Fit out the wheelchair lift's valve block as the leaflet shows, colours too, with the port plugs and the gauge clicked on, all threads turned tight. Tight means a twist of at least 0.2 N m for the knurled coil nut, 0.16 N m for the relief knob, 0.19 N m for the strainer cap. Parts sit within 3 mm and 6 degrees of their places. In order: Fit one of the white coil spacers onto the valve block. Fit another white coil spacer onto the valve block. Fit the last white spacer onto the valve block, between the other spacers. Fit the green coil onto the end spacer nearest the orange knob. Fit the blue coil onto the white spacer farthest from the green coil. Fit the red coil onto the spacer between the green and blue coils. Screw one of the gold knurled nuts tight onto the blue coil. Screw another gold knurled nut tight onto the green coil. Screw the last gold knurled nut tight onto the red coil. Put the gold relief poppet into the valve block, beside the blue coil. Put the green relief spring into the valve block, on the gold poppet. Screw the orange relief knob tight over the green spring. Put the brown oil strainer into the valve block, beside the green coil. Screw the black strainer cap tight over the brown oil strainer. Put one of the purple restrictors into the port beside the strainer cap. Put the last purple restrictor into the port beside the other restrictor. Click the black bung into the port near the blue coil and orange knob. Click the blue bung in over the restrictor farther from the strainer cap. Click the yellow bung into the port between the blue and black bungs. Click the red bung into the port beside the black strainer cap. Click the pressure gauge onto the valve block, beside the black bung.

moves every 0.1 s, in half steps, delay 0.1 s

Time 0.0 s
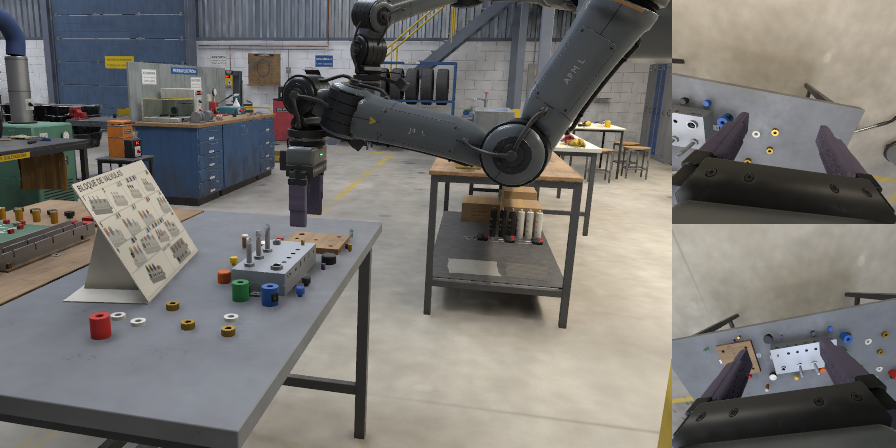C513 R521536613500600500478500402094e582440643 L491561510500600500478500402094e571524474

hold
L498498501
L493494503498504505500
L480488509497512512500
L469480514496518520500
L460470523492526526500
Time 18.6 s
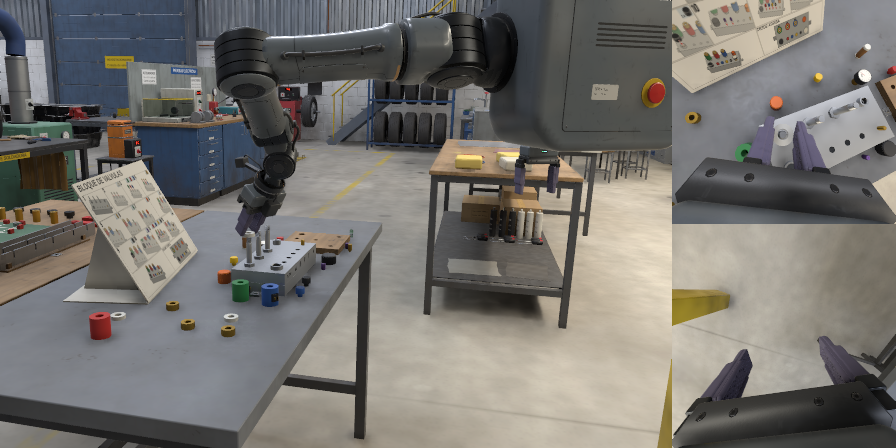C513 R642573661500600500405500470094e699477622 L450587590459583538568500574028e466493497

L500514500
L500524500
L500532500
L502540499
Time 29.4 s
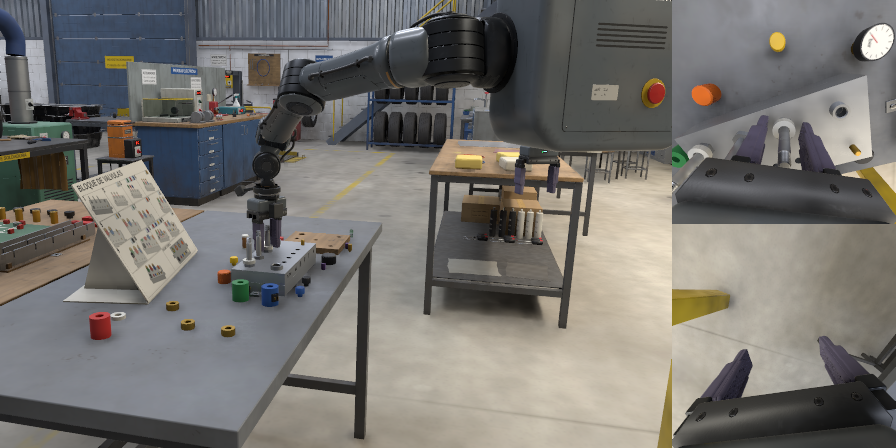C513 R642573661500600500405500470094e699477622 L459606620500600500567500574044e486503560

L500458500
L498432501
L498414501
L491422491
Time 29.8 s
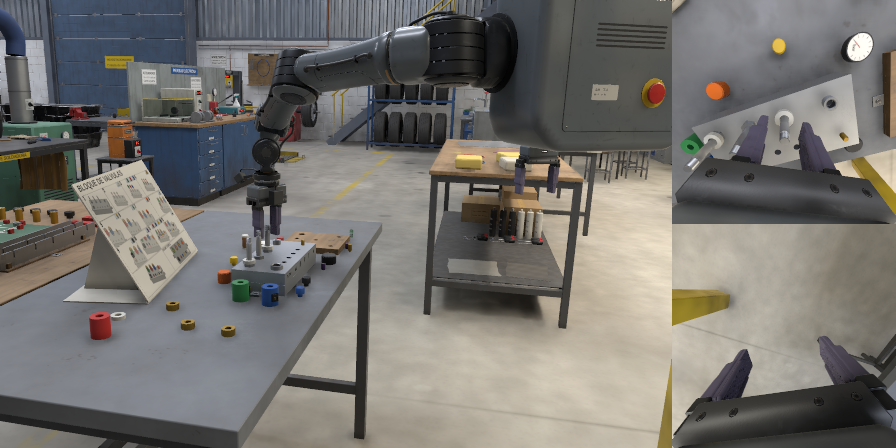C513 R642573661500600500405500470094e699477622 L459595620500600500567500574044e483498557

L479450472503498501500
L459480448503492503500
L438496423504490505500
L426506411505488506500
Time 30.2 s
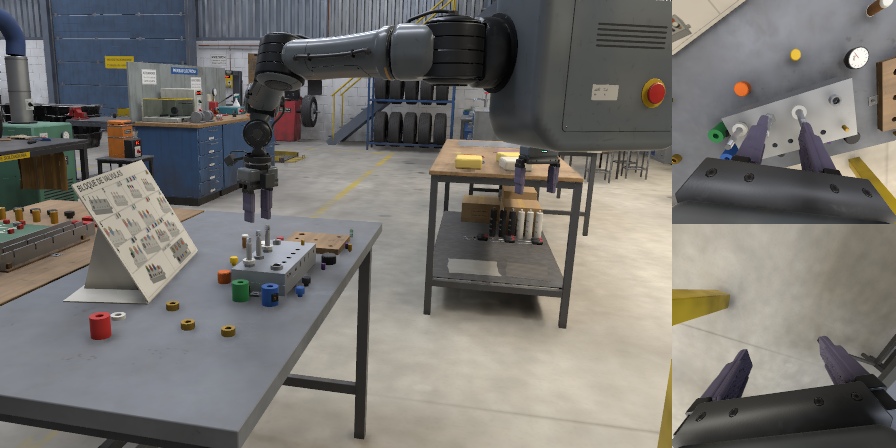C513 R642573661500600500405500470094e699477622 L452585612498600502565500576044e476491547

L422512406505488506500e466496412
L424516405505488506500e474494415
L424518407506488508500
L422518406506488508500
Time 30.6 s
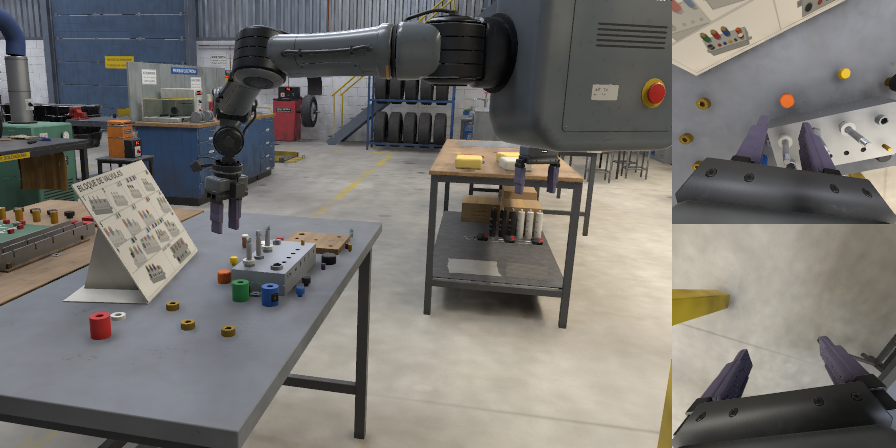C513 R642573661500600500405500470094e699477622 L435588592492600506557500582044e468490528

L422516406504488509500
L422516406504486509500
L422516406506486508500
L422516406504488509500
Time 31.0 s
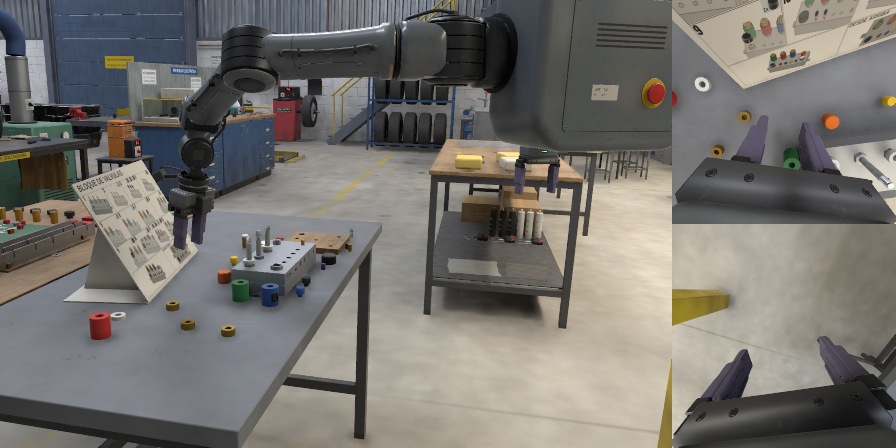C513 R642573661500600500405500470094e699477622 L417592571485599508549500587044e466491512

L422516406504488509500
L423520408504488509500
L422528406504488509500
L431538417504488509500
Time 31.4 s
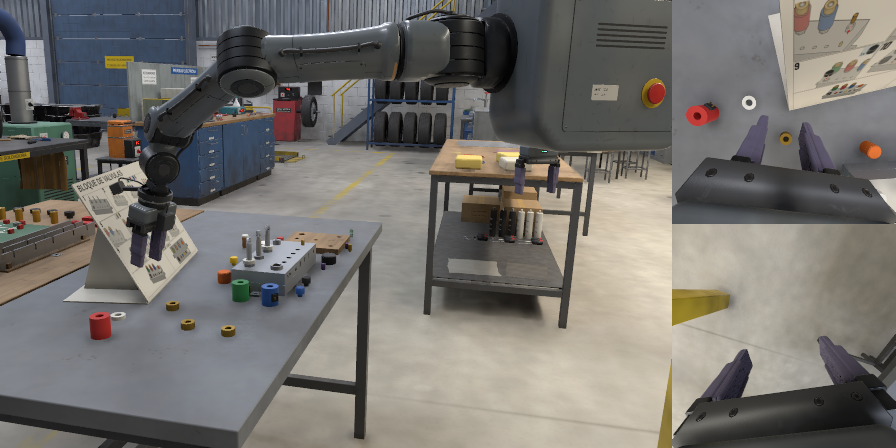C513 R642573661500600500405500470094e699477622 L400596551478597510541500591044e466493502

L446550435503490507500
L466558460502492505500
L486558484
L499550498
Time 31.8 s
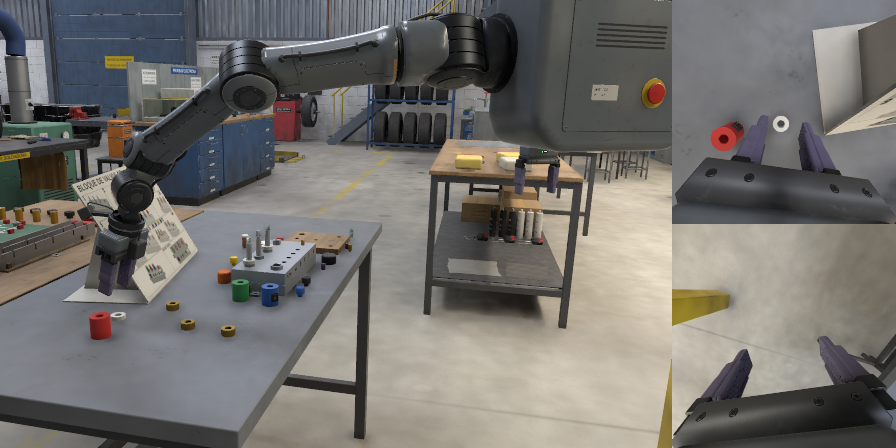C513 R642573661500600500405500470094e699477622 L389607538473596510534500594044e466498504

L501540502
L501526502
hold
L500502500
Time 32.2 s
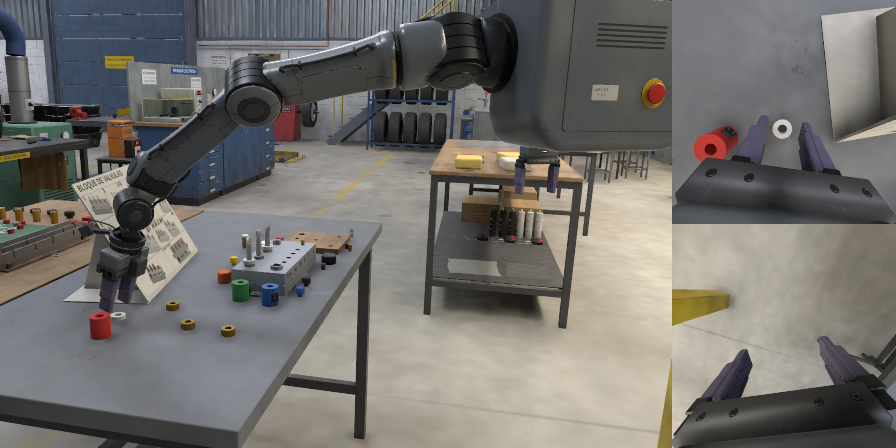C513 R642573661500600500405500470094e699477622 L390615538473596510534500594044e467505509

hold
hold
hold
L500514500
L500528500
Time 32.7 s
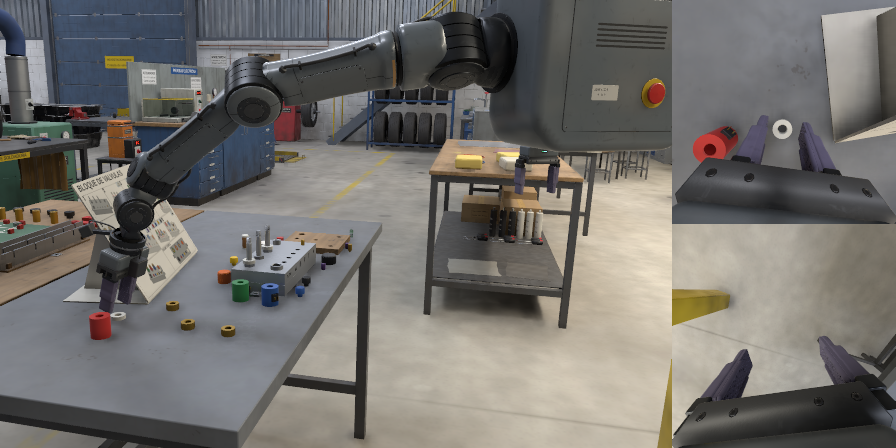C513 R642573661500600500405500470094e699477622 L390615538473596510534500594044e467505509

L502528499
L500516500
L499506498
L500502500
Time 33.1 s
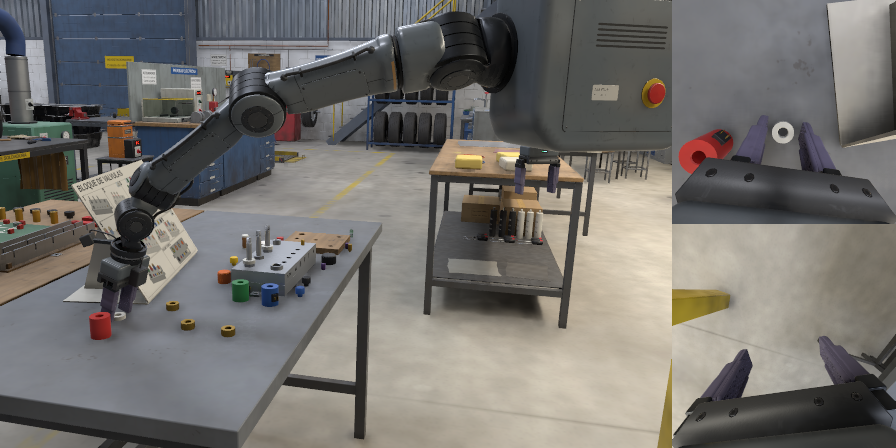C513 R642573661500600500405500470094e699477622 L390620538473596510534500594044e469509512

hold
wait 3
L500500500500500500480
hold
hold
